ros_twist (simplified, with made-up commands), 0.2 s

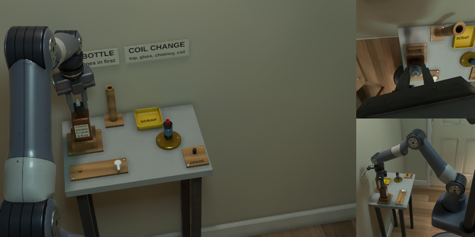R 599 37 157, 0 0 -100, 48 -88 0, 30. Base. Camera -640 -400 1245, 74 8 -67, 9 -100 -2

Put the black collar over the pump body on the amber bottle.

twist: {linear: {x: 0.000, y: 0.000, z: 0.000}, angular: {x: 0.00, y: 0.00, z: -0.62}}
gripper: {position: 0.023}
cmd_vel: {linear: {x: 0.000, y: 0.000}, angular: {z: 0.00}}
